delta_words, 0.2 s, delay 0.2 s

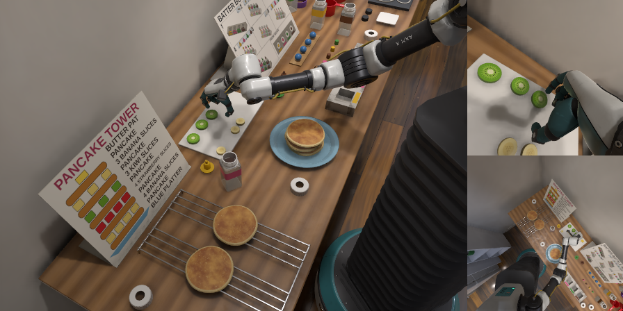R -89 849 886, 0 100 0, -85 0 53, 41, tips 16 8 119, 15 85 121, 6 44 74, -10 40 66, -22 39 60. Base. Camera 1760, -3 77 63, 100 4 0

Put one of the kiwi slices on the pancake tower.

R left 14 down 12 away 10 cw 1 close 10t500509491i500493494m500500499r499500500l501500500 B500500500
